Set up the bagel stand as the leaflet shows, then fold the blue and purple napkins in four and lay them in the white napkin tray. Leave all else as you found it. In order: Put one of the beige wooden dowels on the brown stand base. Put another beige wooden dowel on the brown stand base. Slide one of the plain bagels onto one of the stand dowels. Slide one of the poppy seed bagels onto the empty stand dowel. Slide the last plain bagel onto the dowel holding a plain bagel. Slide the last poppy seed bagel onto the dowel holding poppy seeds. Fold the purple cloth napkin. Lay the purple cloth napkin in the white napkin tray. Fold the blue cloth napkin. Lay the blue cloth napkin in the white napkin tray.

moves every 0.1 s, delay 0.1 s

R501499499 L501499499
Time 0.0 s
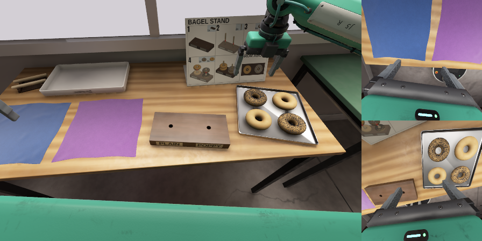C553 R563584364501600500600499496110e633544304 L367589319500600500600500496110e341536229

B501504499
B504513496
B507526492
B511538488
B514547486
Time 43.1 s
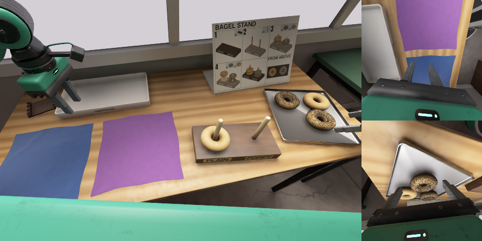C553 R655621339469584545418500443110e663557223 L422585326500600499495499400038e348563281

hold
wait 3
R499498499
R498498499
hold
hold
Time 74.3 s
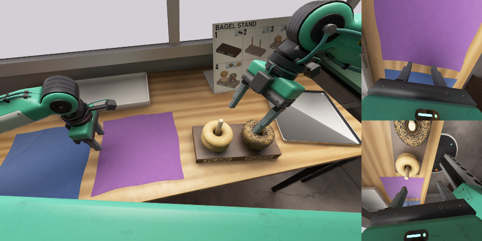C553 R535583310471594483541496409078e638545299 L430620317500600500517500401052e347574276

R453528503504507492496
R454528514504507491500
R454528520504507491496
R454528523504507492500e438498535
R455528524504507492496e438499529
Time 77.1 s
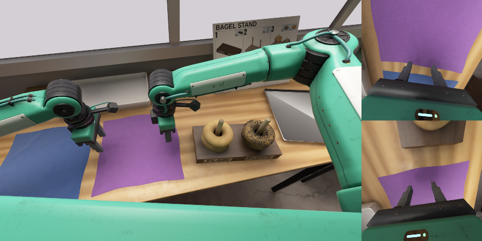C553 R489624327500600500517500401051e580551331 L431624317500600500517500401052e348575275

R501523498 L501522496
R501513498 L501512497
L501505498e500498501
R501500499
hold
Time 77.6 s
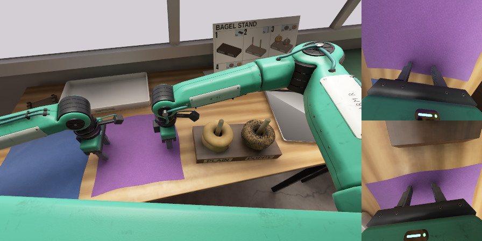C553 R489634326500600500517500401051e579557332 L431634315499600500517500401052e348577274

hold
R501500499
R501501499 L501500499
R501502499 L501501499
R500502499 L501502499
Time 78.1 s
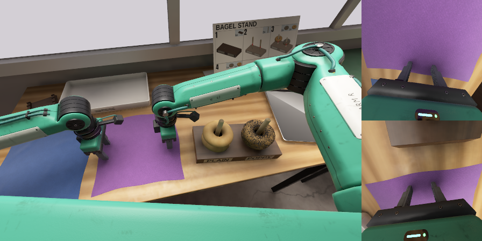C553 R489635326500600500517500401051e579557332 L431635315499600500517500401052e348577274

R500502499 L501502500
R501503499 L500503499
R501503499
hold
hold
R501503499500500500490 L500502499500500500490
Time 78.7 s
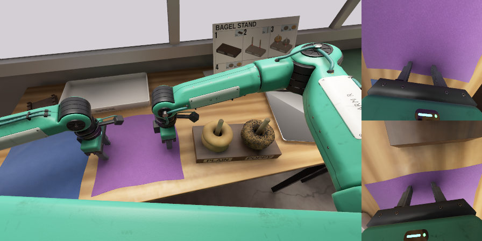C553 R489635327500600500517500401051e579558332 L431635315499600500517500401051e348578275

R501503499500500500490 L500502499500500500490
R501503499500500500490 L501502499499500500490
R501503499500500501490 L501502500499500500490
R501503499500500501490 L501502499500500500490
R501503499500500500490 L501502499500500500490
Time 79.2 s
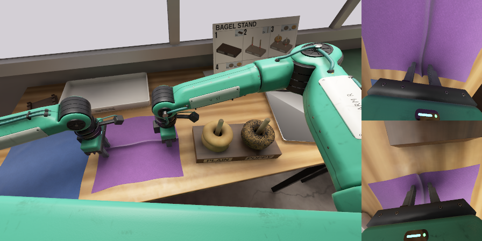C553 R489635326500600500517500401030e579558332 L431635316499600500517500401023e348578275

R501503499500500500490 L500502498499500500490
R501503499500500500490 L500502499499500500490
R501503499500500500490 L500502499500500500493
R501503499500500500494 L501502499500500500494
R501503500500500500494
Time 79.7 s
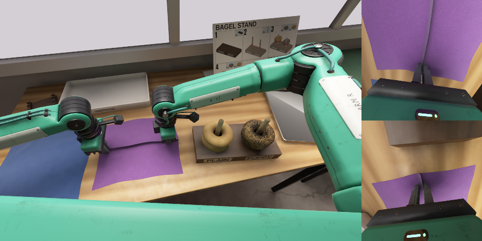C553 R489635326500600500517500401012e579558332 L431635315499600500517500401004e348578275

hold
hold
hold
hold
R501499500 L500499499
R501494500 L500493499
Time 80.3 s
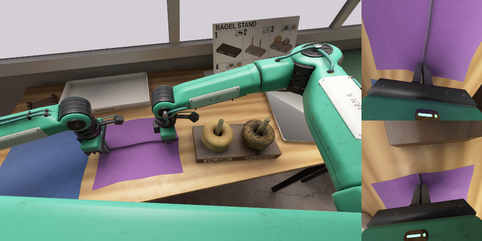C553 R489635326500600500517500401002e579558332 L431635315499600500517500401003e348578275

R501483499499500500495 L501482498499501499495
R501472498498500500500 L501472497498501499500
R502462497497500500500 L501463497496500499500
R502456497494500499500 L502456496494500499500
R502452496492500498500 L502451495492500499500
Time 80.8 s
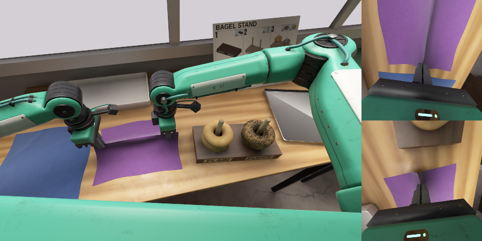C553 R489619326501600494517494402002e581550331 L431618314501600494516494401002e348573276

R502451492491500498500 L502451493490500499500
R503453486487500498500 L503453486487500498500
R504458481483500497500 L504457480483500497500
R504469481484500497500 L504467481484500498500
R503480484488500498500 L503479485488500499500
